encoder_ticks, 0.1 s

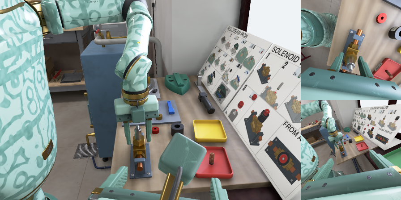R joints 17 55 2 111 -87 87 -82, 434 -248 236, 17 92 -36, 98 -20 -4, 110. L joints 103 23 -115 117 106 -80 37, 377 71 79, -1 0 -100, 99 16 -1, 45. Torso joints 297. Camera 421 -467 465, -1 90 -45, 100 -1 -5
2244,2678,2066,3316,1062,3042,1116,110,3218,2309,743,3382,3250,1140,2467,45,297

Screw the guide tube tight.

2243,2678,2067,3317,1063,3042,1116,110,3249,2294,711,3385,3250,1177,2804,45,297
